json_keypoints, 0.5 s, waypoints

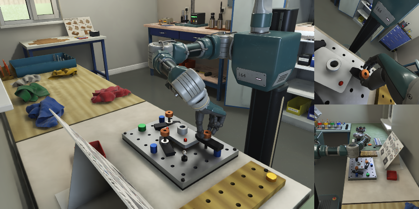R 430 81 66, 1 0 -100, -100 1 -1, 30, tips 14 24 125, 25 68 126, 7 70 126, -10 43 56, -22 41 51. Base. Camera 965 539 484, -54 -74 -41, -80 60 -4
{"arm": {"points": [429.3, 80.4, 185.8, 455.4, 80.6, 66.0, 405.0, 81.2, 65.6], "thumb": [14.5, 23.6, 124.8], "index": [24.9, 68.5, 125.7], "middle": [7.0, 69.8, 125.6], "ring": [-10.3, 42.8, 55.6], "little": [-21.9, 41.4, 50.6]}, "base": [0.0, 0.0, 0.000]}

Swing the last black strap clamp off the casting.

{"arm": {"points": [429.8, 109.2, 176.2, 461.3, 109.6, 56.4, 400.1, 110.4, 55.9], "thumb": [14.5, 18.4, 124.6], "index": [23.9, 74.5, 125.8], "middle": [6.0, 74.7, 125.7], "ring": [-10.3, 40.8, 61.7], "little": [-20.8, 39.2, 58.2]}, "base": [-0.1, 0.0, 0.000]}
